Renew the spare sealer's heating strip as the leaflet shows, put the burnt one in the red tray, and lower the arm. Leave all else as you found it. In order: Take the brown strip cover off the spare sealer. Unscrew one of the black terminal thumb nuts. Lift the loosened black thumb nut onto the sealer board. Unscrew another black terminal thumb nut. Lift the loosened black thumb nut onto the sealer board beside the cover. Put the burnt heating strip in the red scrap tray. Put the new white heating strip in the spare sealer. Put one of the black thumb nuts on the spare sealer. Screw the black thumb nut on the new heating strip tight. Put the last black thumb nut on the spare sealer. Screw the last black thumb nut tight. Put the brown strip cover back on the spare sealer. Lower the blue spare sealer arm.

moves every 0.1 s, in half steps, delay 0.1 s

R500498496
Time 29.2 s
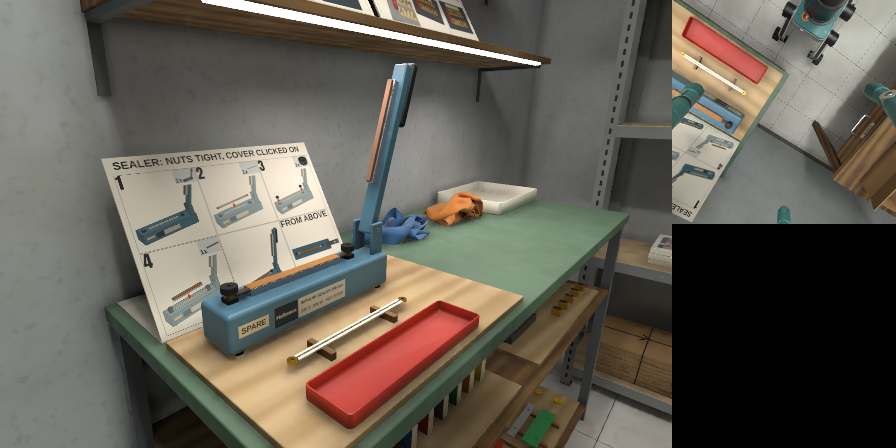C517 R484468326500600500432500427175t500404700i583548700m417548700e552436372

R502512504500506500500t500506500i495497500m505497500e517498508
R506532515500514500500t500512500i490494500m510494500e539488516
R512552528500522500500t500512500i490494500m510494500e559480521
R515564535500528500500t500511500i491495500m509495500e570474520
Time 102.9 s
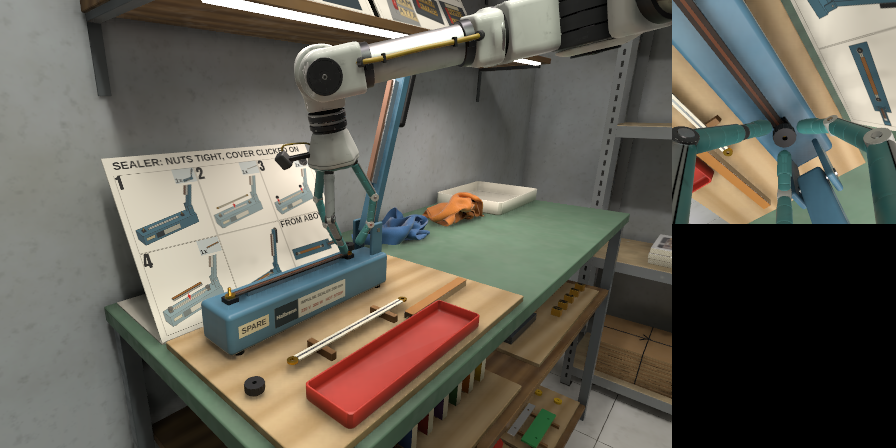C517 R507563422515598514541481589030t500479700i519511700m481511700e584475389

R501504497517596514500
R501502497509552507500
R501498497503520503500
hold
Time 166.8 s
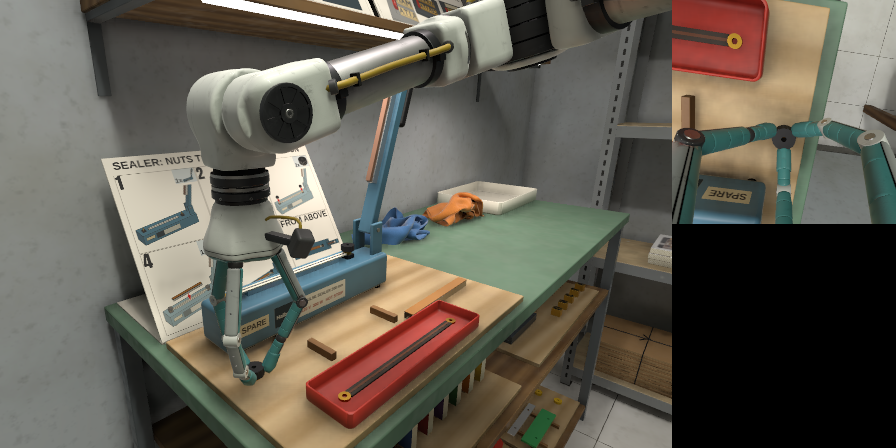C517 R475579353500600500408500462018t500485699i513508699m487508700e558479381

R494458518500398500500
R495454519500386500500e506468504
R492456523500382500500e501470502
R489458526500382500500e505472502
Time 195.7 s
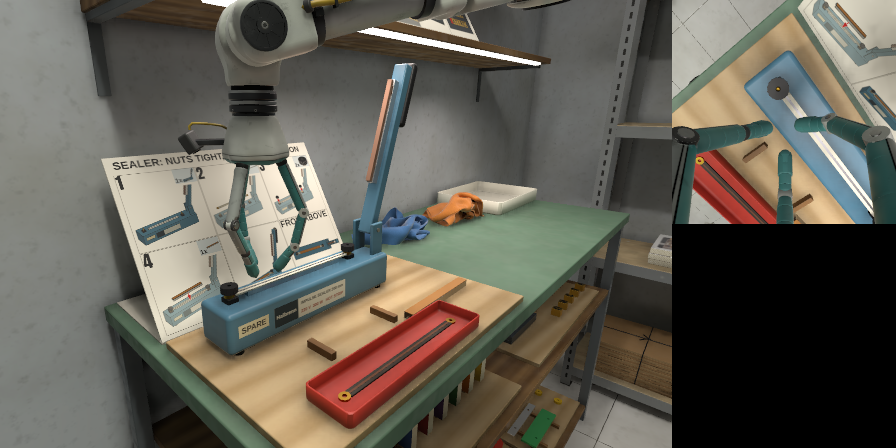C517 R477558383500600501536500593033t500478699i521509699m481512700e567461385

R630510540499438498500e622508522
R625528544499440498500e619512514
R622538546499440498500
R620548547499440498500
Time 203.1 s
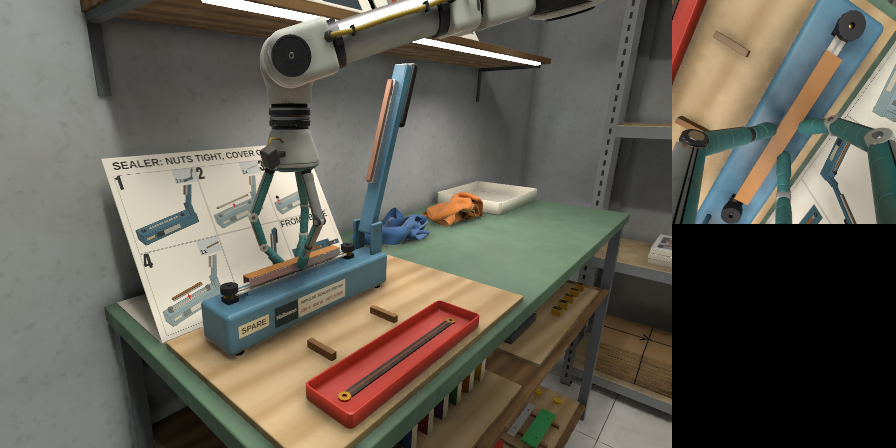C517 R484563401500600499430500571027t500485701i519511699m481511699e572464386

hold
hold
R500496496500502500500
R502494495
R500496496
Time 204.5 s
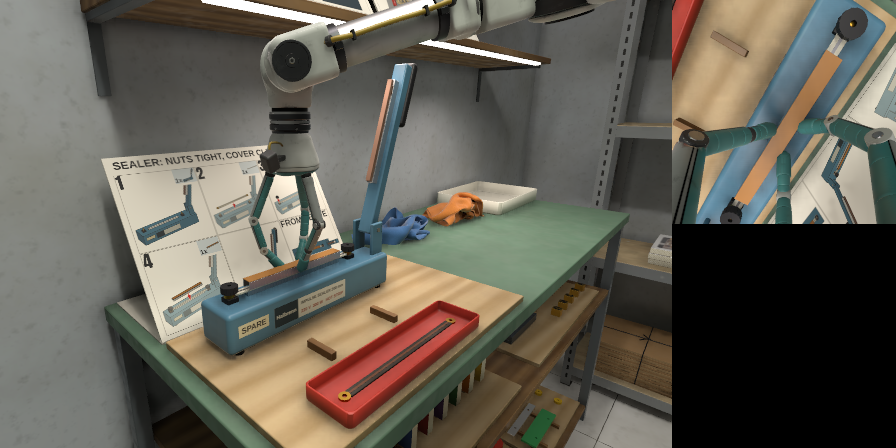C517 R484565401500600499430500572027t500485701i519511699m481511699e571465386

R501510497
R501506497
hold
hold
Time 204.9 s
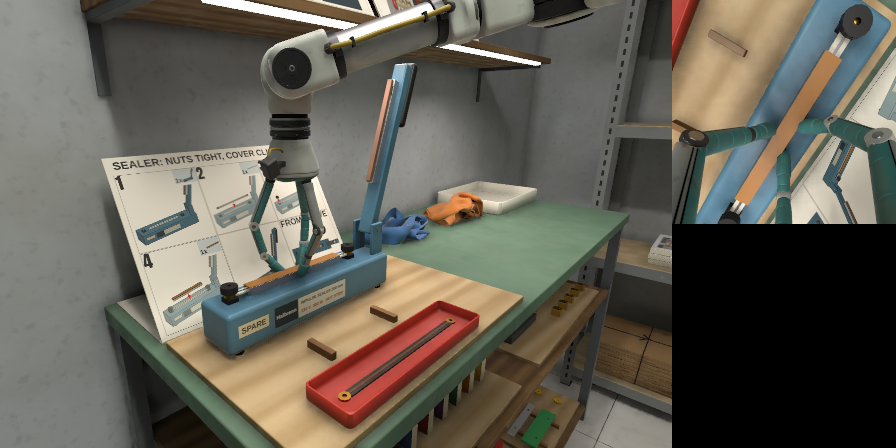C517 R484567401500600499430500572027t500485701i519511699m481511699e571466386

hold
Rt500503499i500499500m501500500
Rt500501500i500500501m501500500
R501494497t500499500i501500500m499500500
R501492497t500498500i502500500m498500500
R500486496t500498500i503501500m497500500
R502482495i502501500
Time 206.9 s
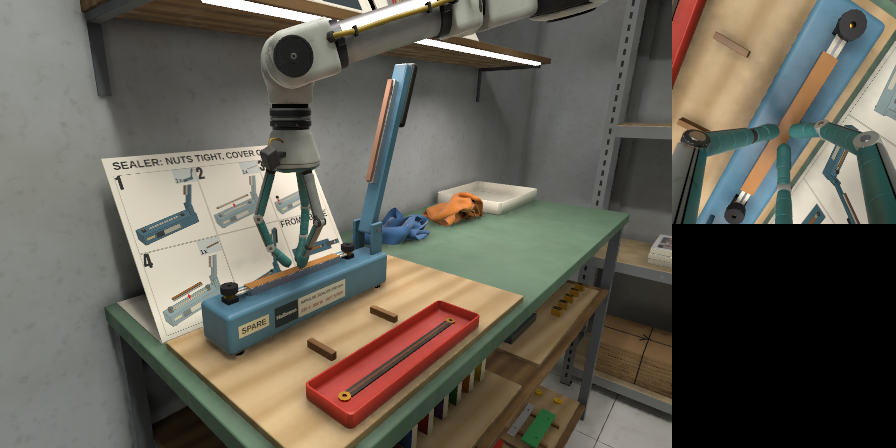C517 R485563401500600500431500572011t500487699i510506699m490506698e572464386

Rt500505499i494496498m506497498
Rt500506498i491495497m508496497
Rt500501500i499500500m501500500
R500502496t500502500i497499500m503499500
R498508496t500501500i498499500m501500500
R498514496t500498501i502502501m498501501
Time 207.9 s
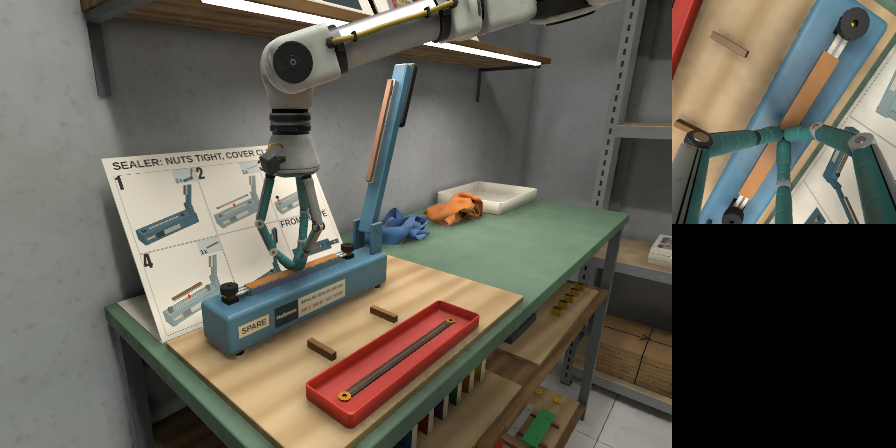C517 R485565401500600500431500572002t500492698i506503698m493504698e572465386

Rt500510497i487493495m513493495
Rt500514495i482490492m518490492
Rt500514495m517491492
hold
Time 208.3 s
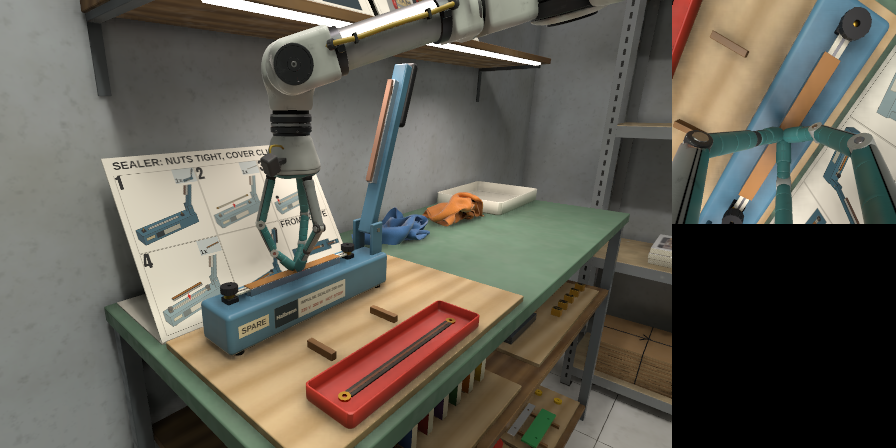C517 R485566401500600500431500572000t500494698i504502697m495502697e571466386

hold
R501506497t500508497i488493495m512494495e500498500
R501494497t500490501i506504500m494504500e500490500
R501482497t500469502i527516502m474516502
R501470497t500463502i534520502m467520502
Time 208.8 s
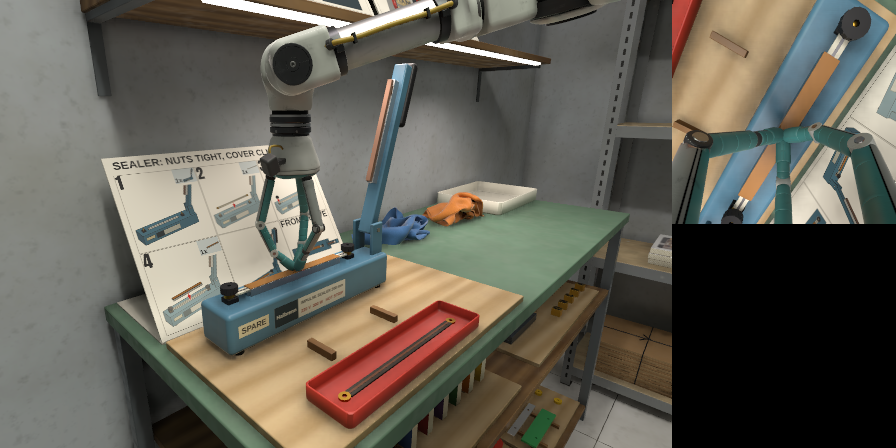C517 R485566401500600500431500572003t500490697i506503697m493503697e571465386

R502470495t500473501i527516502
R502480495
hold
hold
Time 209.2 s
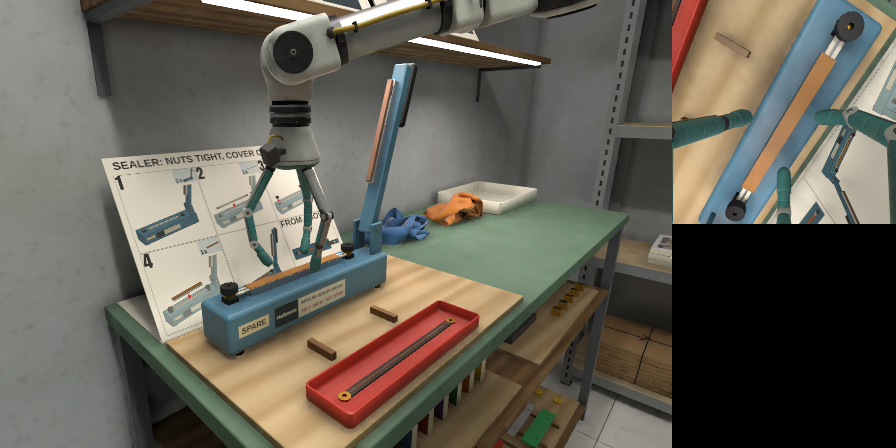C517 R485562401500600500431500572074t500456699i537522700m463521699e572463386

hold
R525478498501502508500
R555460501503502518500
R595436503504504531500
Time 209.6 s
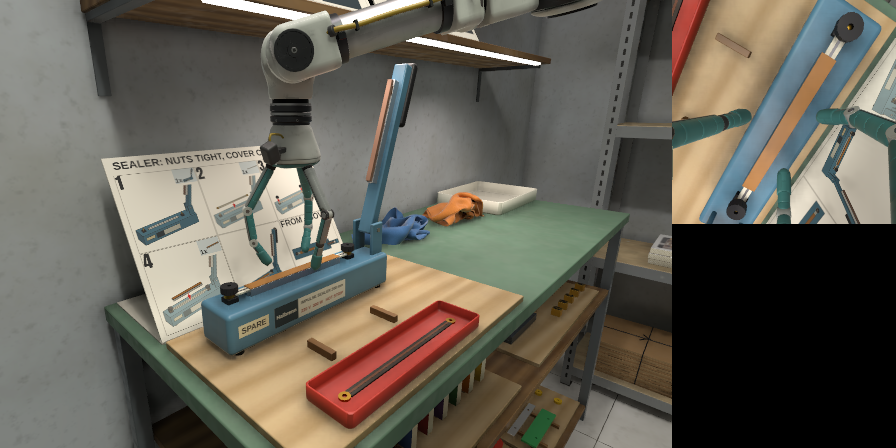C517 R486561401499600500431499573075t500456699i538522700m462522699e574463387

R624422501504506540500
R640412501504508544500
R645412503503506547500
R643412509501506548500
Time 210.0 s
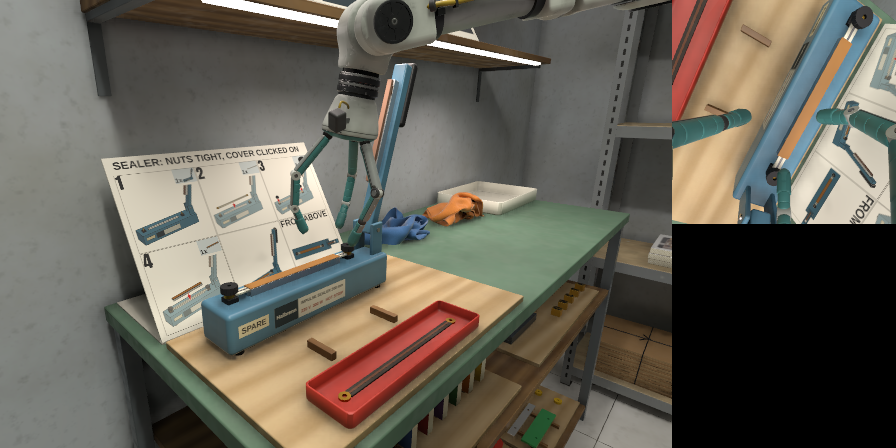C517 R503549403479598503435483574075t500456699i538522700m462522699e608461389

R640410518498508551500
R634412539490508552500
R624416562482508555500
R608424591472506556500
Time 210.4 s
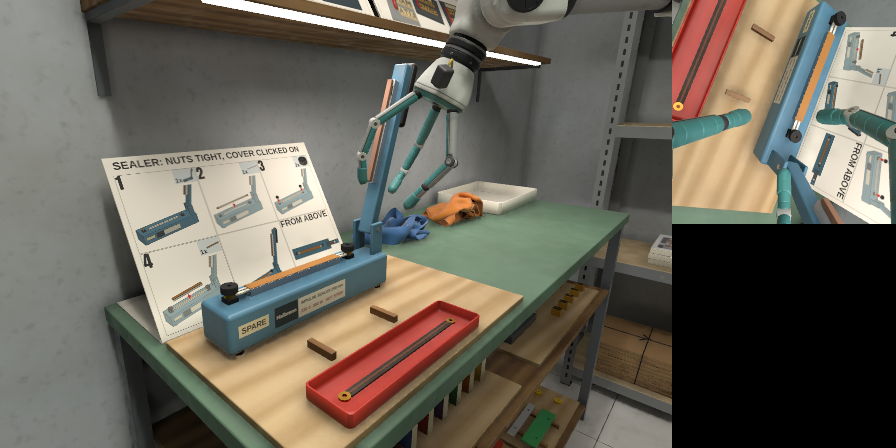C517 R525534406452587504446467577075t500456699i538522700m462522699e647466375

R594430612465506556500
R574436623460504554500
R562442626457502551500
R550446618459500548500
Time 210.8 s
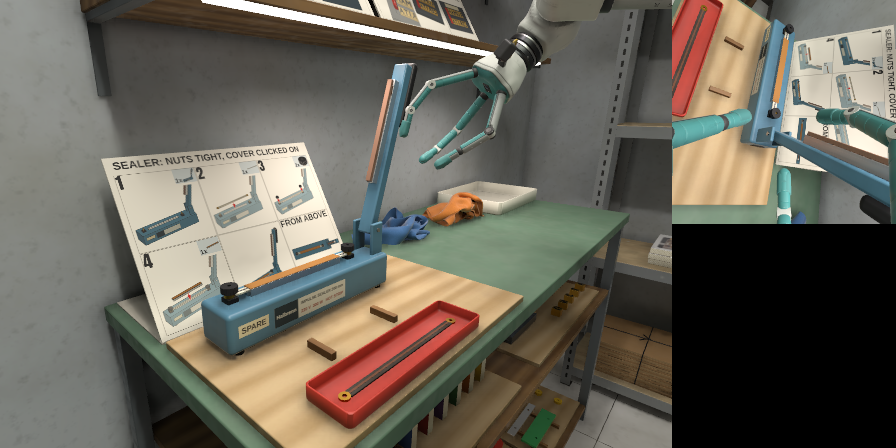C517 R540521423427568492460467586075t500455699i538522700m462522699e660469366

R544450607462498542500
R538452599467498540500
R520458583471498534500
R500466567474500531500
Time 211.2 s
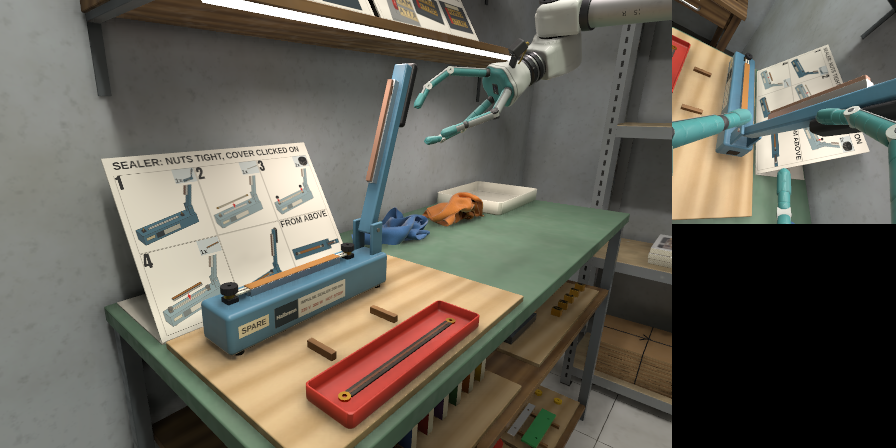C517 R548512442413543478466480592075t500455699i538522700m462522699e649467375

R486474554475500528500
R476484541477500527500e371558550
R461496525478500525500e373562543
R449502513480500519500e386550529
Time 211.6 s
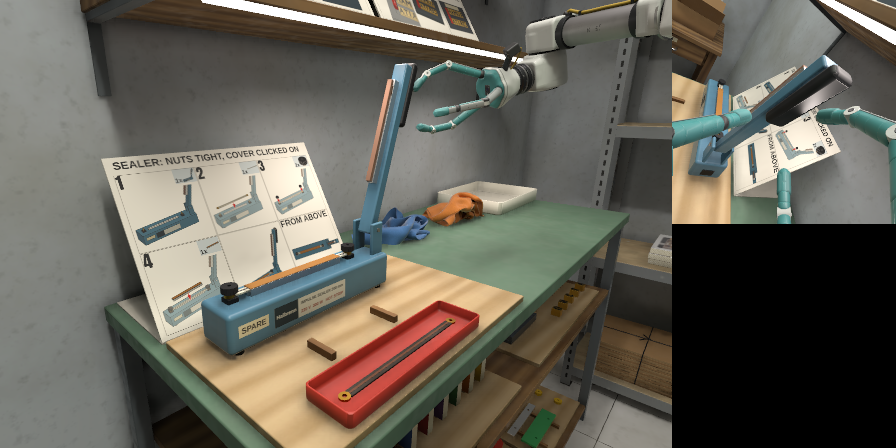C517 R546506453407524472469488594075t500455699i538522700m462522699e630470384

R459502500486500513500
R477500492
hold
hold
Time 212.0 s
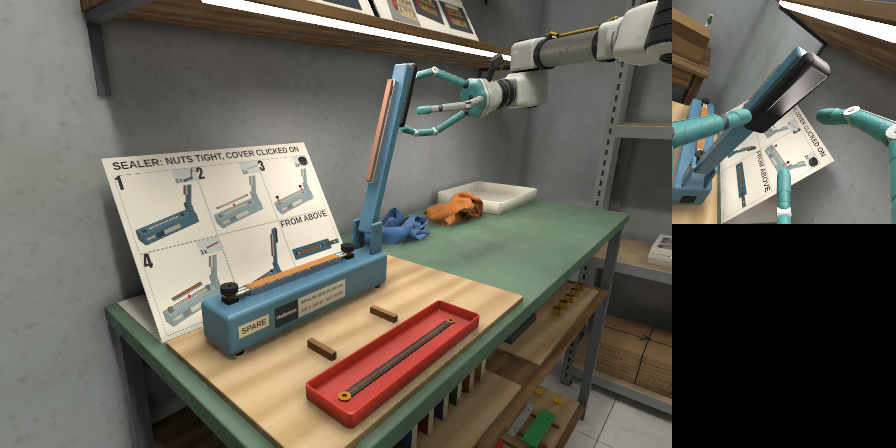C517 R539506456406513470469494595075t500455699i538522700m462522699e618477387

hold
hold
hold
R490492481500496500500t500503500i497498500m503499500
R477492471500490500500t500504500i495497499m504498500e469508504
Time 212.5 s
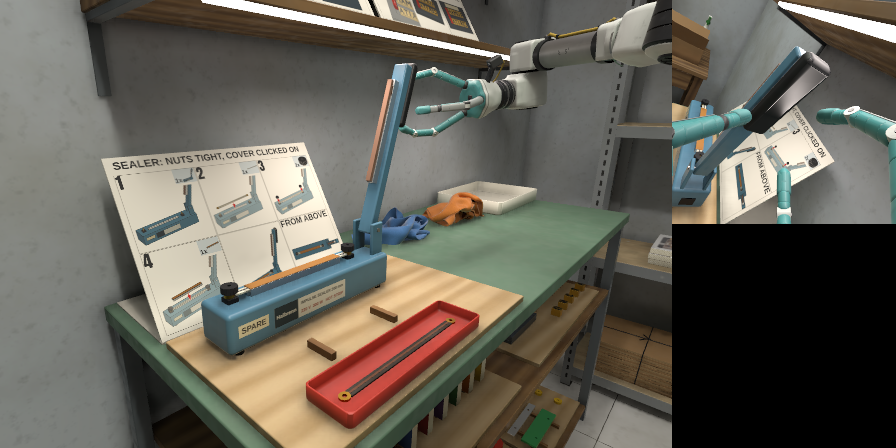C517 R539506456405513470469494595075t500456699i538522700m462522699e617477387

R466490462499486498500t500514498i483490497m517490498e467512505
R463490459499484498500t500501500i499499500m501499500e463514505
R463490459499484498500t500499501e458510505
R466492462499486498500t500495501e454508509
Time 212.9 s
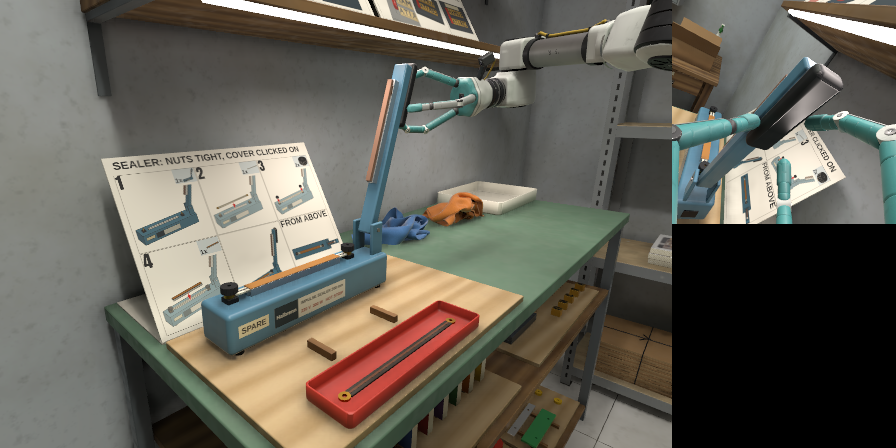C517 R533505450409513461461495592062t500461699i532518699m468518699e614479388

R475492472500490500500e457504507
hold
hold
R500494489500500500500
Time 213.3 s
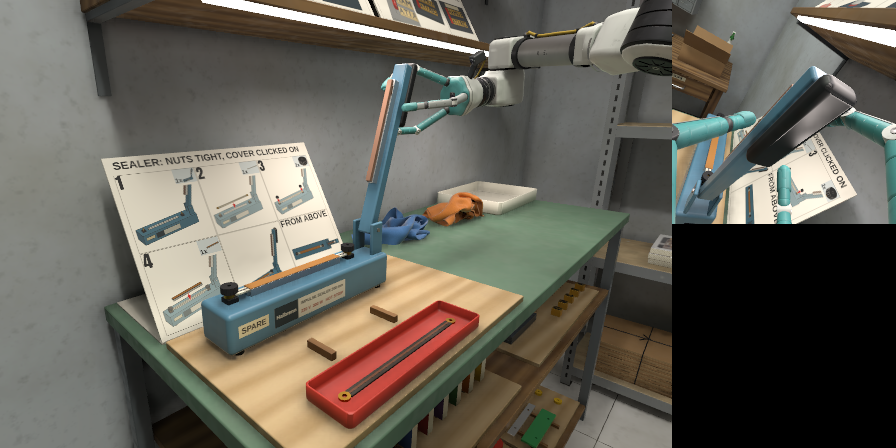C517 R530505448411513457456495590066t500460699i534520699m466520699e611480388

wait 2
Rt500510501i490494501m509495501
Rt500509502
Rt500509501i490494500m510494501
Rt500511500i489493499m511494500
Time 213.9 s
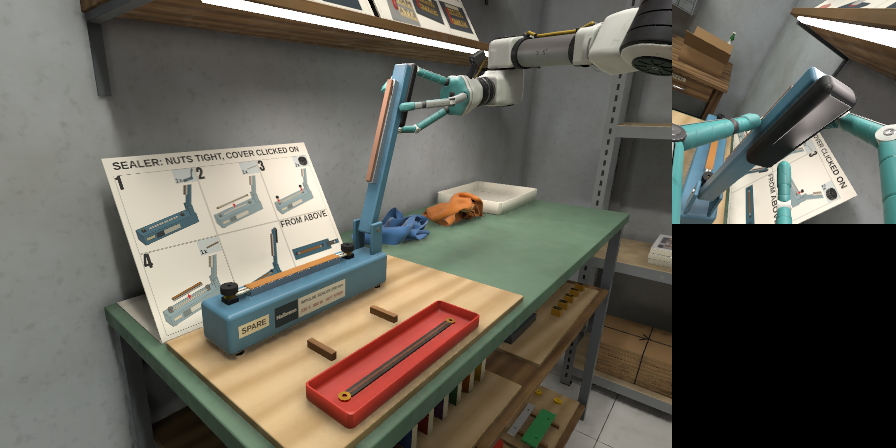C517 R530505448411513457456496590049t500468701i525515700m473515700e611480388

Rt500512500i489494499m511494500
Ri489494500m509495500
Ri490492499m511492498
Ri491489499m512489497
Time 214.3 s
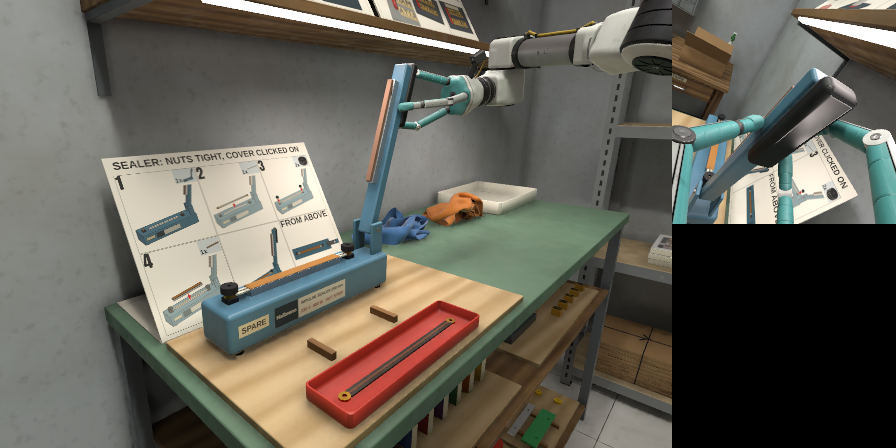C517 R531505448411513457456496590035t500470703i516512701m482512701e611479388

Ri490486497m513486495
Ri491484495m512484494
Ri494483495m510483494
hold
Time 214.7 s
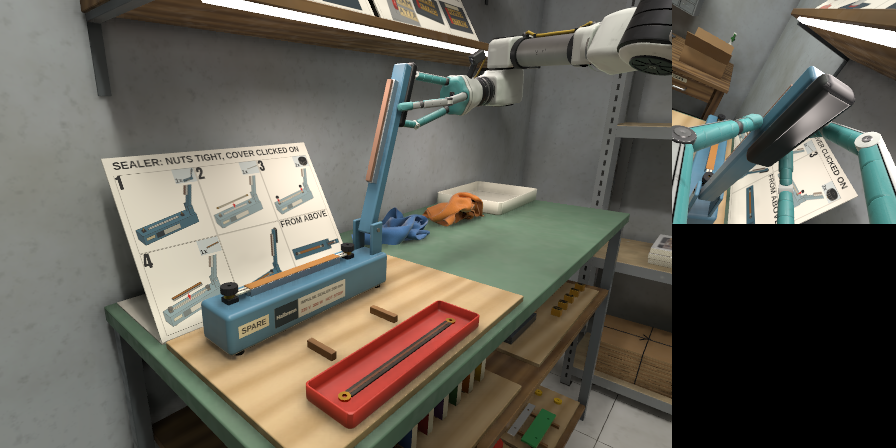C517 R530505448411513457456496590030t500468703i513509701m487509700e610479388

hold
R498496486502502499500
R495494483503502497500
R491492480507502495500e527510493
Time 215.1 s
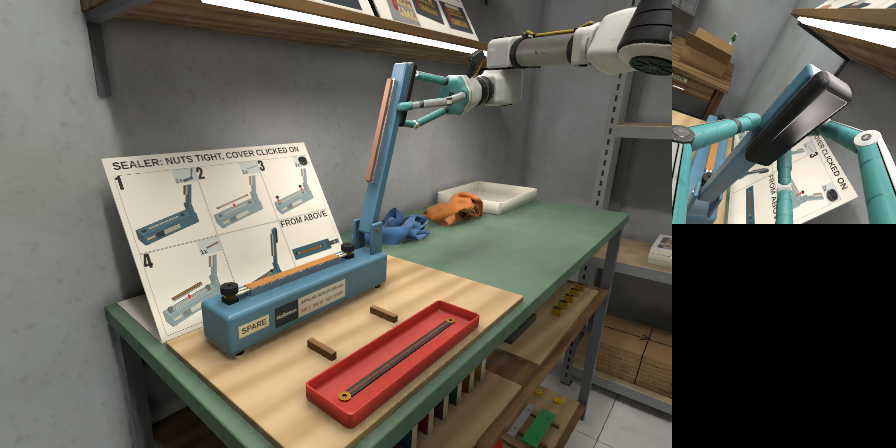C517 R530505447411514457456496590030t500466703i514507701m487508700e611479388

R487488475509502492500e534510494
R479486472512502488500
R471482462515502485500
R455478450521502478500
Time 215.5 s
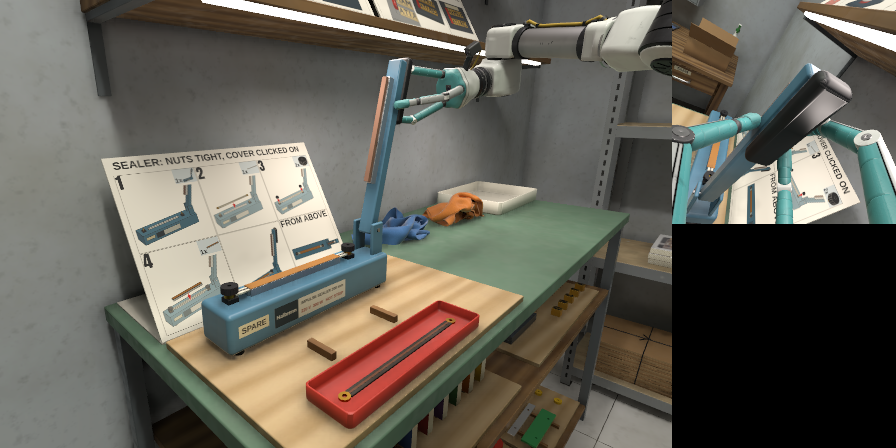C517 R527503444412522458455494589030t500466703i514507701m487508700e619480386

R442476436529502472500
R431478425534502468500
R427482420535502465500
R425490421535502465500
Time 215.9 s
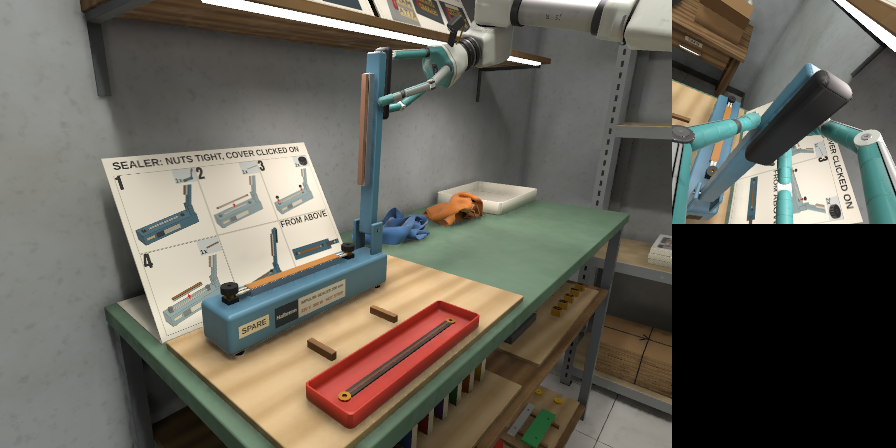C517 R518501435417541462454487588030t500466703i514506701m488508700e627477385

R423498422535502465500e503476501
R423506422535502465500
R424512424535502465500
R427520425535502465500
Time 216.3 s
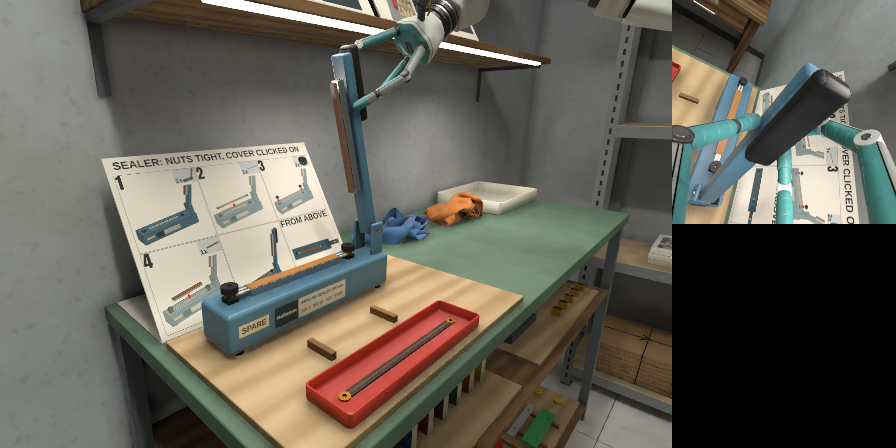C517 R506503424428563473451480585030t500466703i514506701m488508700e628473384

R427526427537500465500
R430534428537500465500
R433540429537500465500
R434548432535502465500e426496514
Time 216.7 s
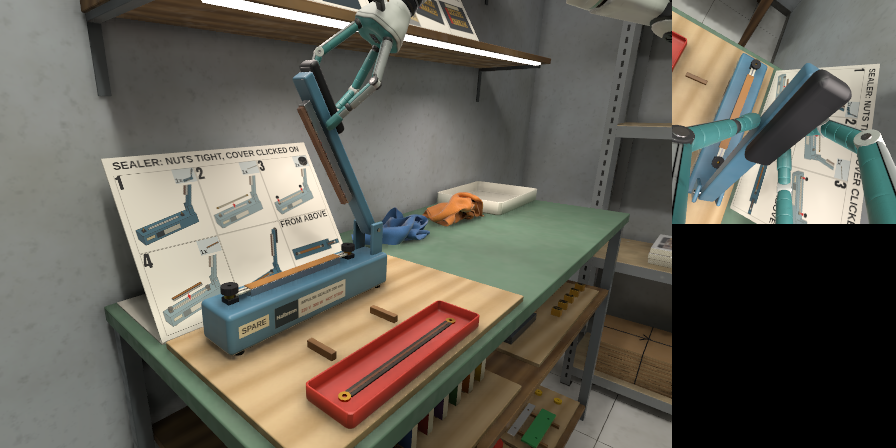C517 R494509413443581487445475580030t500466703i514506701m488507700e619471387

R438554435535502465500e412492513
R441560438535502465500
R444564439537500465500
R448570444538500466500
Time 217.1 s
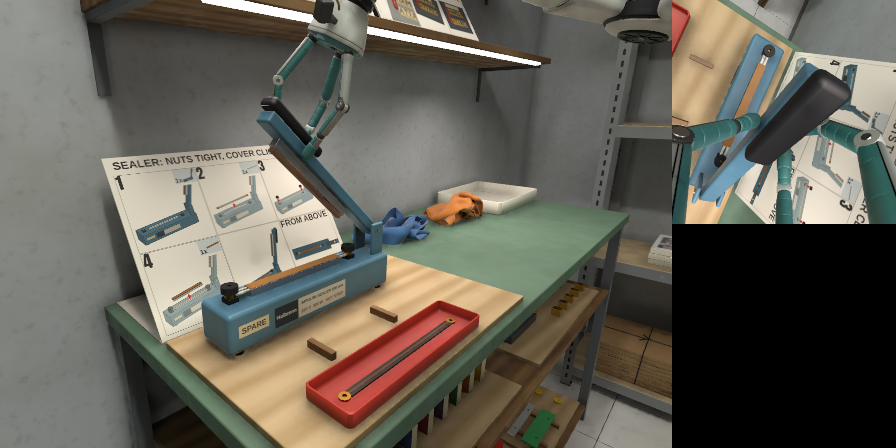C517 R485519404461592504440472575030t500466703i514506701m488507700e604470389

R451576447538500466500
R457580451537500465500
R461584456537500465500e386516483
R466588460535500465500e386510477
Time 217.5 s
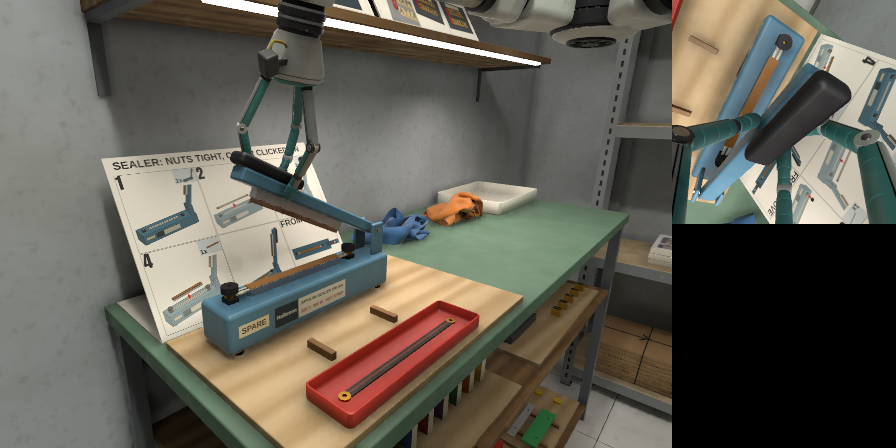C517 R478533397481595523434470569030t500466703i514506701m487507700e585472389

R470590465535500465500e390514471
R477586471532498469500e397522468
R484578477529498472500e410528467
R490562482526498478500
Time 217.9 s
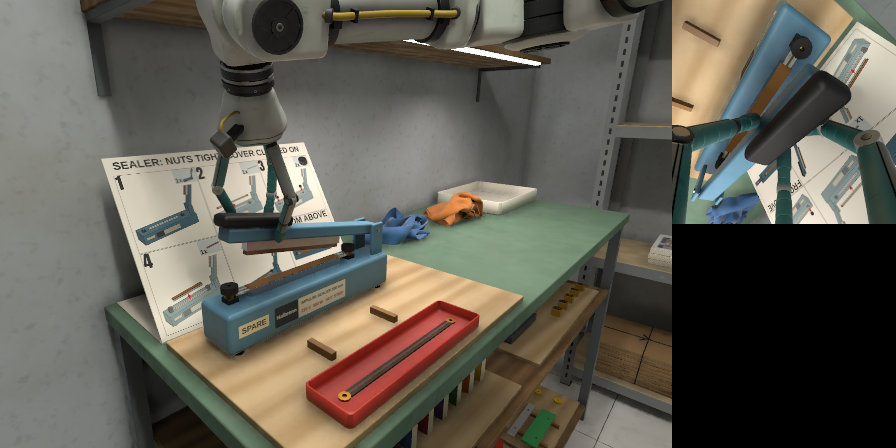C517 R473550394501591542427472563030t500466703i513506701m487507700e562475383

R496546484519498483500
R499532487514498487500
R501522491511498491500
R501512491
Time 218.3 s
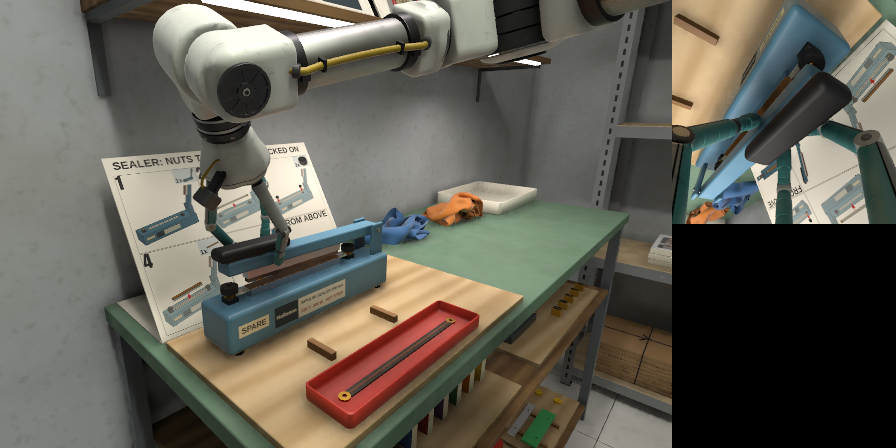C517 R473556393509586550425473560030t500466703i513507701m487507700e554478379

hold
hold
R504500494
hold
hold
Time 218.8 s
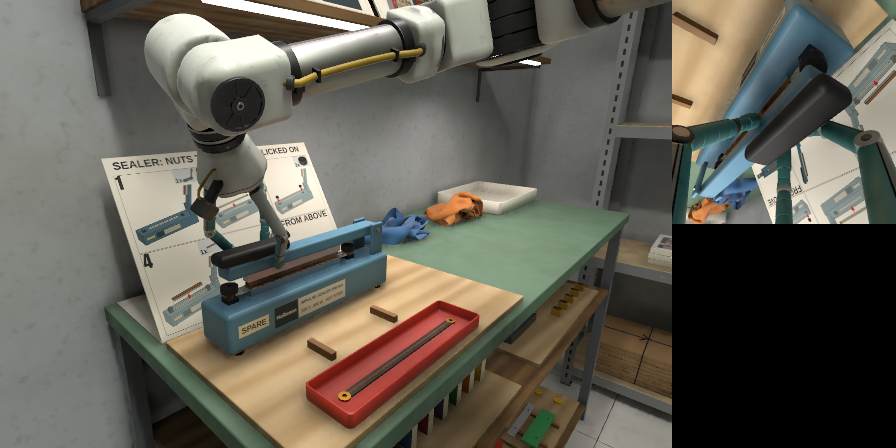C517 R473557393510585552425473560029t500466703i513507700m487508700e553479379

Rt500507499i500501499m500500499
R503498492t500499500i499500500m500499500
Ri501500500m499500500
R500496496t500497500i502498500
R500494496t500497500i503499500m498499500
Rt500497500i504499500
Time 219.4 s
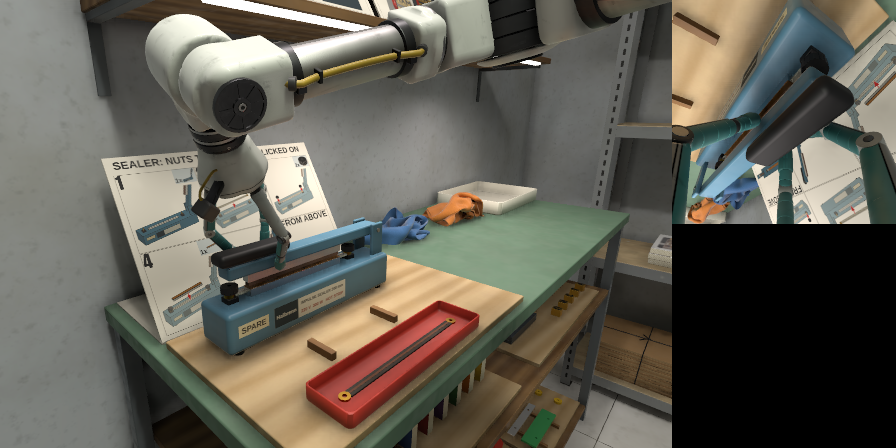C517 R473557393510585552424472559033t500465703i513510701m486510701e553479379

R499492494t500497498i512504499m489504499
R499486494t500496497i518508498m483508498
R496468491t500493497i523512497m477511497
R495448487t500489498i516510499m484509499
